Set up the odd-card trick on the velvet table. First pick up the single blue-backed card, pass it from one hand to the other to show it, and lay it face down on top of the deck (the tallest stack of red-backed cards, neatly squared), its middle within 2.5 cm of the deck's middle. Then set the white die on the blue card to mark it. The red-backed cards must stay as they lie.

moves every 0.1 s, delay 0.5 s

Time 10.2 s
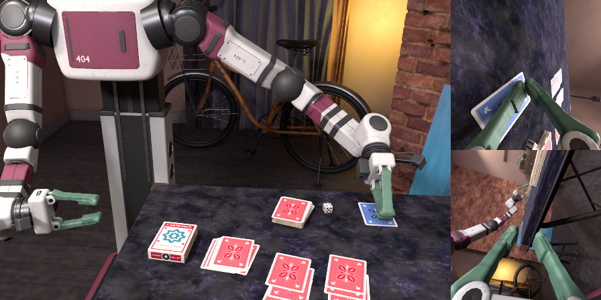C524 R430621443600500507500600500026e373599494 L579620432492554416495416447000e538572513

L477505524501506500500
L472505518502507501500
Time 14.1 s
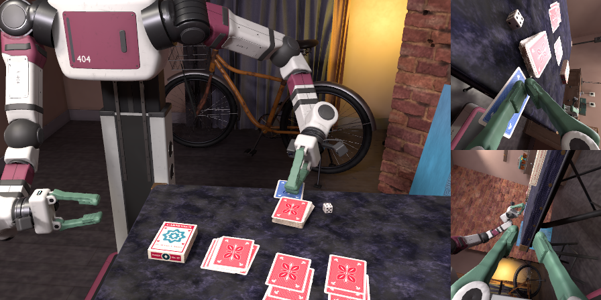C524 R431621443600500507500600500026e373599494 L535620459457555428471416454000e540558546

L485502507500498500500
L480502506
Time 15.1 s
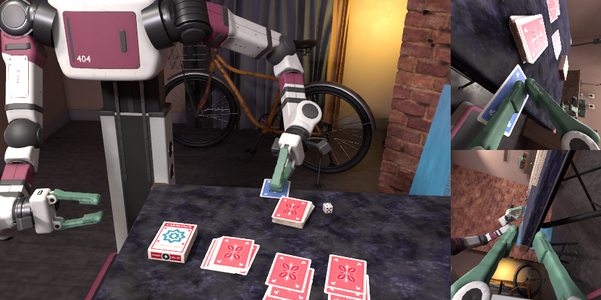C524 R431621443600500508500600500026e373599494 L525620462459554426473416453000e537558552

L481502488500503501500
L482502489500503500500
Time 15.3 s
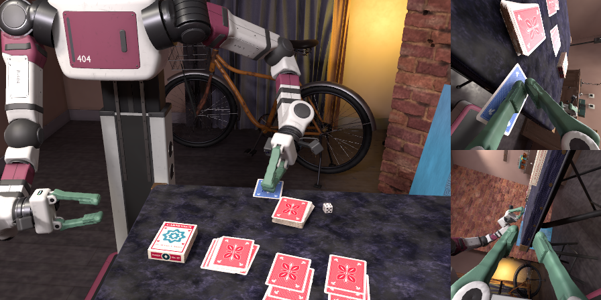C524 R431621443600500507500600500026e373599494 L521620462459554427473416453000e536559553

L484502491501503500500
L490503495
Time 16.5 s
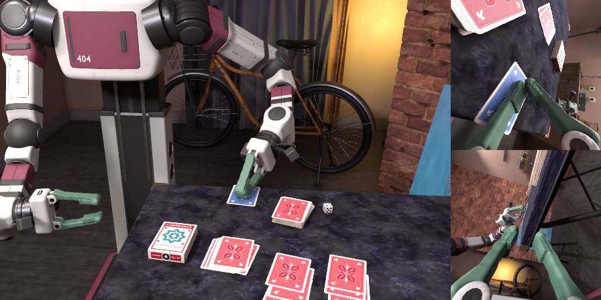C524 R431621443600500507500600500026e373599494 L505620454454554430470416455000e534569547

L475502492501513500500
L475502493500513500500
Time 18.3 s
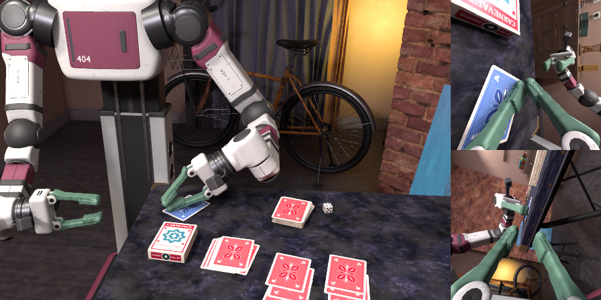C524 R431621443600500507500600500026e373599494 L465620444418555482447416488000e520593513

L531499504
L531501503
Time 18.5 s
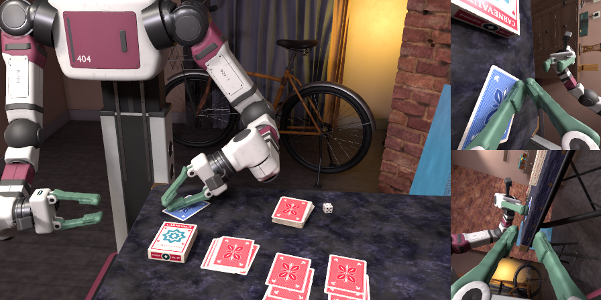C524 R431621443600500507500600500026e373599494 L465620444418554482447416488000e520593513

L521506502
L509509501
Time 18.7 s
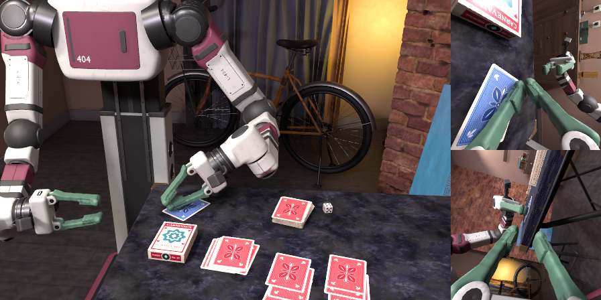C524 R431621443600500507500600500026e373599494 L466619444421555474448416482000e521592516

L495506502
L485502502
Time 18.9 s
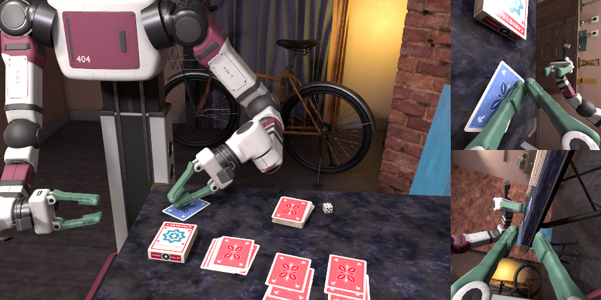C524 R431621443600500507500600500026e373599494 L473618445422554469450416480000e527587520

L479502502
L476502501
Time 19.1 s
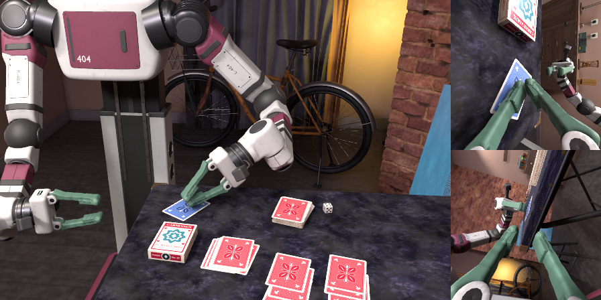C524 R431621443600500508500600500026e373599494 L479618445422554469450416480000e529585521

L475502501
L476502502
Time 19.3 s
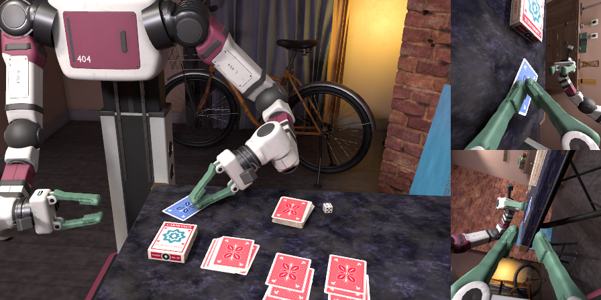C524 R431621443600500507500600500026e373599494 L480620445422554469450416480000e528585522

L476502502
L475502501
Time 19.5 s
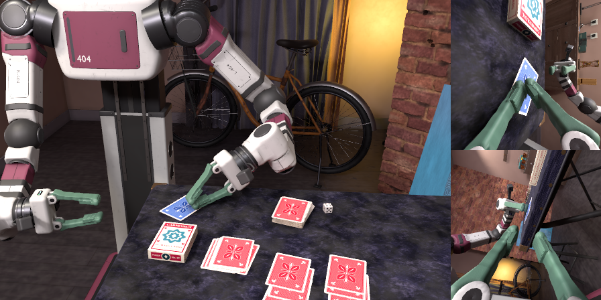C524 R431621443600500507500600500026e373599494 L477620446422554469450416480000e526587522

L477501501
L481501501
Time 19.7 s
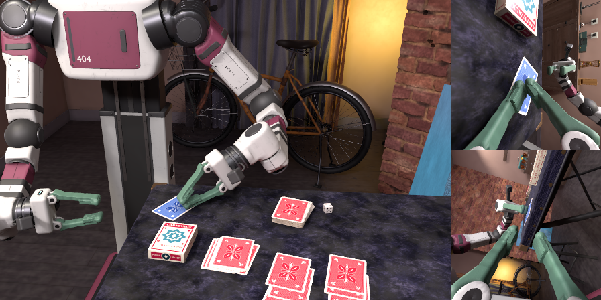C524 R431621443600500507500600500026e373599494 L471620447422554469450416480000e524590522

L489501500
hold
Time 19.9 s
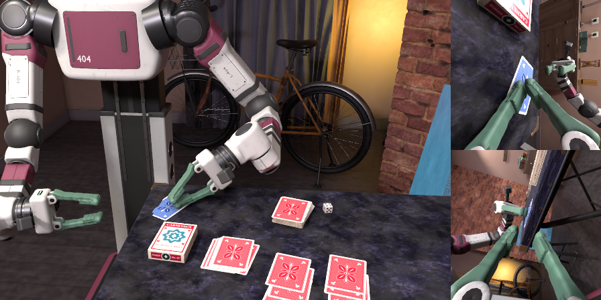C524 R431621443600500507500600500026e373599494 L468620447422554469450416480000e522591522

L499501500
hold
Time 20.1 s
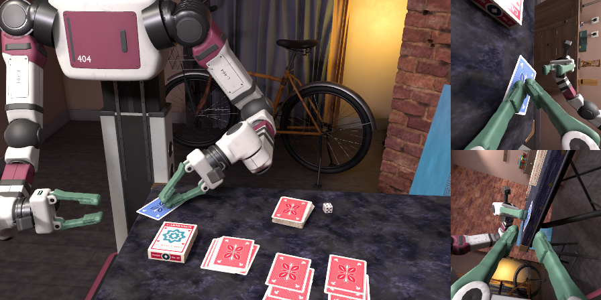C524 R431621443600500507500600500026e373599494 L463620447422554469450416480000e519593522

R502500500 L500501500
R512501500500499500500 L503498501
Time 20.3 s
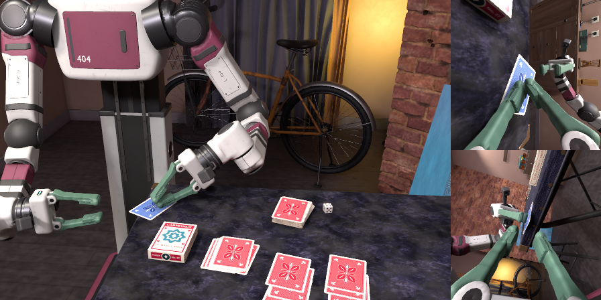C524 R431621443600500507500600500026e373599494 L459620448422554469450416480000e516595522

R524503500500497500500 L506494503
R531503501500497500500 L510489504
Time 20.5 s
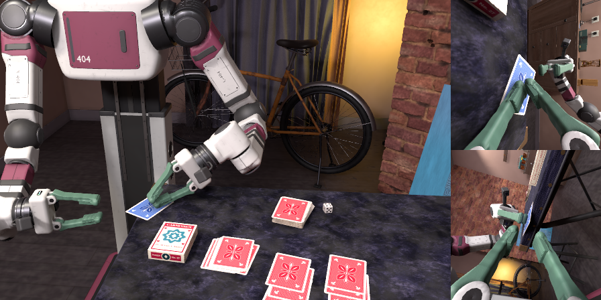C524 R431621443600500507500600500026e373599494 L458620448422554469450416480000e515596522

R531503501500498500500 L512488504
R526501502 L509489504
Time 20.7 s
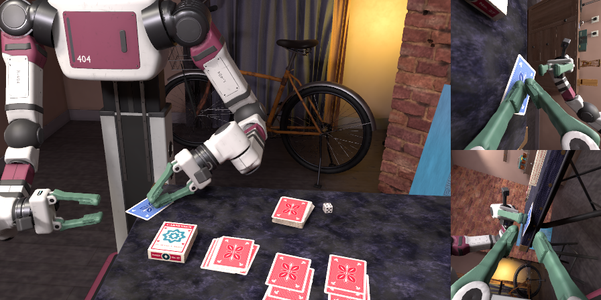C524 R431621443600500507500600500026e373599494 L458620448422554469450416480000e515596522

R519500502 L506492503
R509500501
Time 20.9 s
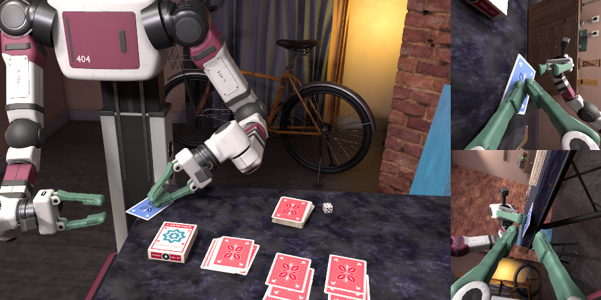C524 R436621443600499510501600500026e376598492 L459619448422554469450416480000e517595522

R503500500
L500500500
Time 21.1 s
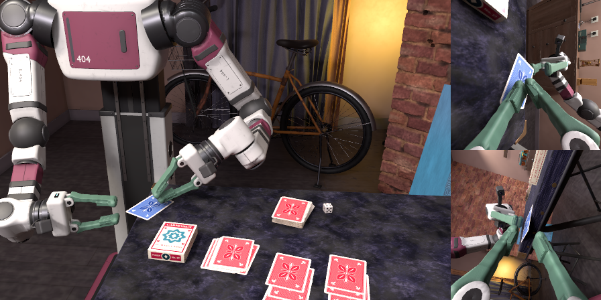C524 R443622443599499511501600500026e380596489 L462616449422554469450416480000e521592523

R499501500500500500474
hold
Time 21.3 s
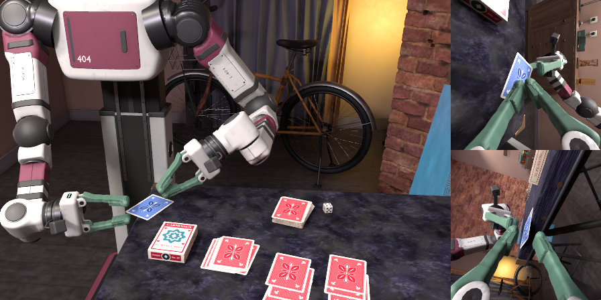C524 R447622443599499512501600500026e382595489 L463614450422554469450416480000e522591523

R500500500
hold
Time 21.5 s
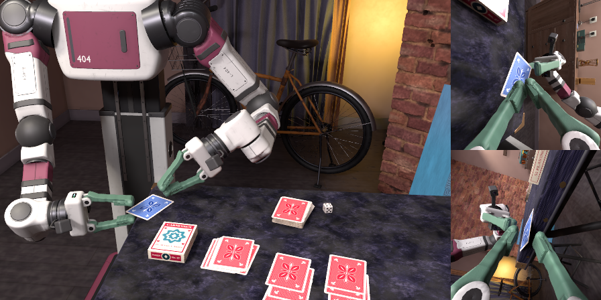C524 R449622444599499511501600500026e383595489 L463614450422554469450416480000e523590523

hold
hold
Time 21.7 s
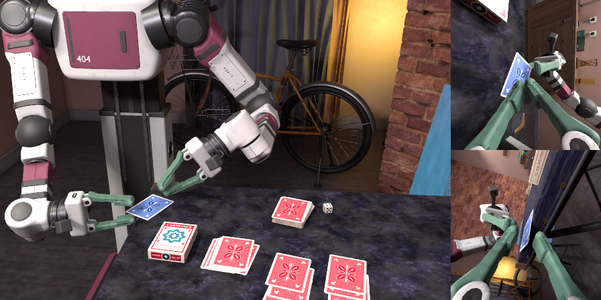C524 R449622444599499511501600500026e383595489 L463614450422554469450416480000e523590523

hold
hold
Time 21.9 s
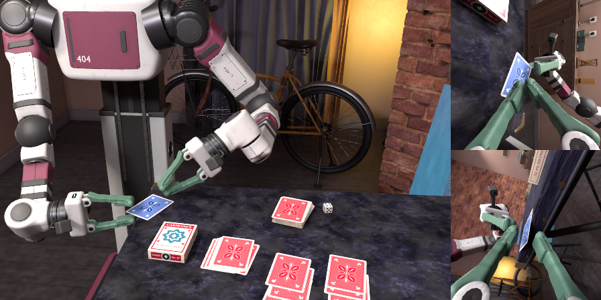C524 R448622444599499511501600500025e383595489 L463614450422554469450416480000e523590523

hold
hold
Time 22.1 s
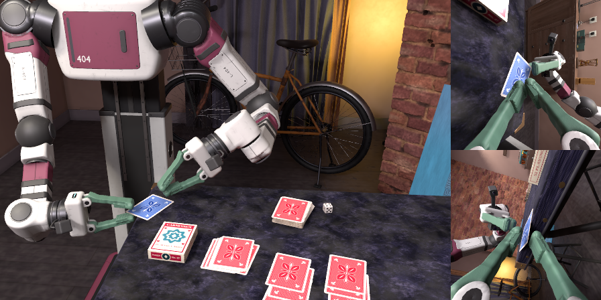C524 R449622444599499511501600500010e383595489 L463614450422554469450416480000e523590524

hold
hold
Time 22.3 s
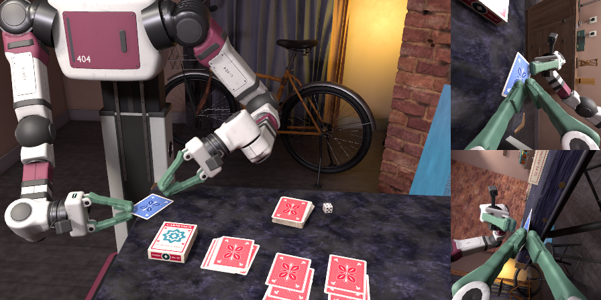C524 R449622444599499511501600500000e383595489 L463614450422554469450416480000e523590524

R498490500 L508492503
R498480497 L516482505500499501526
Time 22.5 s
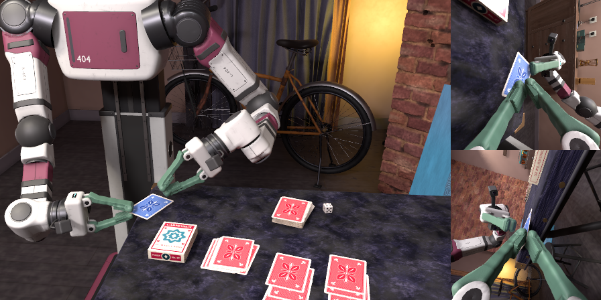C524 R449622444599499511501600500000e383595489 L463614450422554469450416480000e523590524

R500474489500502501500 L521472499496496506500
R501471478500504501500 L521465489492492513500
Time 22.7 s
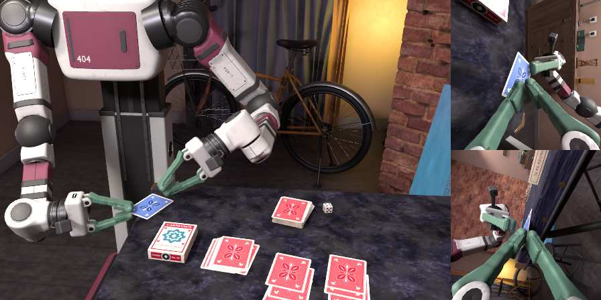C524 R449622444599499511501600500000e383595489 L463614450422554469450416480000e523590523

R502469468501505501500 L516464476488487518500
R503467462501506500500 L512467466486483521500
